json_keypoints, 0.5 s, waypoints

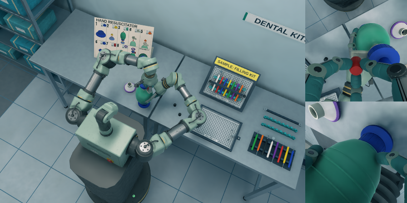R 435 -35 101, -41 57 -71, -49 -80 -35, 104, tips 0 -65 147, 36 22 146, -63 37 147. L 390 -64 289, 3 1 -100, -7 100 1, 16, tips 0 15 146, 13 -8 146, -15 -9 146. Base. Camera -350 -415 1673, 43 19 -89, 46 -89 4
{"right": {"points": [484.5, -103.5, 185.9, 465.4, 14.5, 122.8, 404.1, -84.5, 79.0], "thumb": [0.0, -65.2, 146.7], "index": [36.4, 21.7, 146.2], "middle": [-62.8, 37.2, 147.0]}, "left": {"points": [387.0, -65.2, 409.1, 389.0, -46.5, 289.2, 391.5, -82.2, 289.1], "thumb": [0.0, 15.4, 146.1], "index": [13.5, -7.6, 145.6], "middle": [-14.6, -8.6, 146.1]}, "base": [0.0, 0.0, 0.000]}

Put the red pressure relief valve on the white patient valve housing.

{"right": {"points": [484.4, -103.7, 186.2, 461.7, 8.6, 120.7, 407.6, -78.7, 81.9], "thumb": [0.0, -47.3, 147.2], "index": [15.8, 11.3, 140.9], "middle": [-39.5, 20.4, 150.0]}, "left": {"points": [386.3, -64.8, 391.9, 389.4, -53.7, 272.0, 389.6, -74.3, 271.9], "thumb": [-1.0, 1.3, 139.1], "index": [-1.7, 1.2, 136.6], "middle": [2.6, 4.2, 135.0]}, "base": [0.0, 0.1, 0.001]}
